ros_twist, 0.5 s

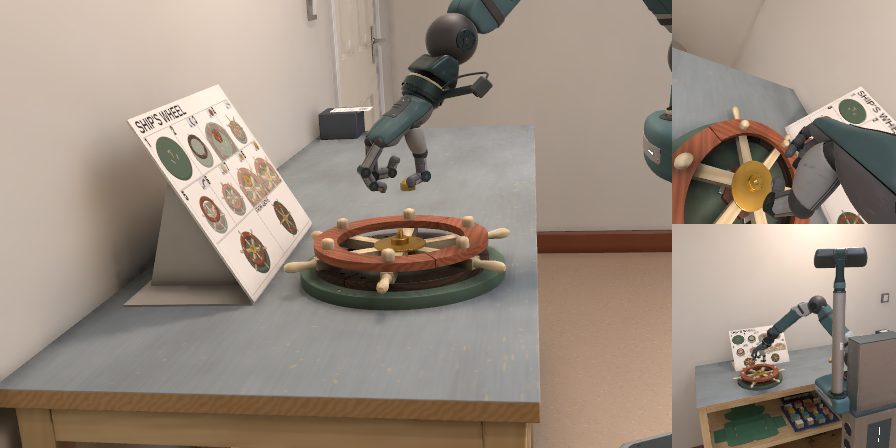R 539 404 125, 0 1 -100, 79 62 1, 19, tips 17 23 106, 17 71 107, 6 44 74. Base. Camera 341 1669 417, 22 -94 -25, -98 -21 -7

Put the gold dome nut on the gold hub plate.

twist: {linear: {x: 0.000, y: 0.000, z: 0.003}, angular: {x: 0.00, y: 0.00, z: 0.00}}
gripper: {position: 0.032}
thumb: {thumb_x: 0.004, thumb_y: -0.024, thumb_z: 0.027}
index: {index_x: -0.004, index_y: 0.031, index_z: 0.029}
middle: {middle_x: 0.000, middle_y: 0.000, middle_z: 0.000}
cmd_vel: {linear: {x: 0.000, y: 0.000}, angular: {z: 0.000}}
